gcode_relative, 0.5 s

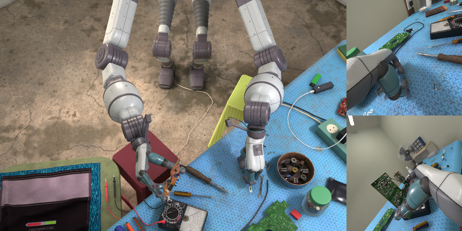R 1160 3 141, 47 86 -19, 88 -45 15, 72, tips 20 -7 154, 22 120 155, 7 51 138. L 1036 270 -1, 4 -15 -99, -95 -31 1, 12, tips 24 -35 133, 26 -81 135, 9 -54 92. Camera 1746 44 1397, -56 -3 -83, -6 100 0

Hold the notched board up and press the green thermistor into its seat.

T1 G91 G1 X0.0 Y0.0 Z0.0 A0.0 B0.0 C0.0 S56.4
T2 G91 G1 X0.0 Y0.0 Z5.2 A0.0 B0.0 C0.0 S12.2
T2 M100 (middle) 0.0 0.1 1.2
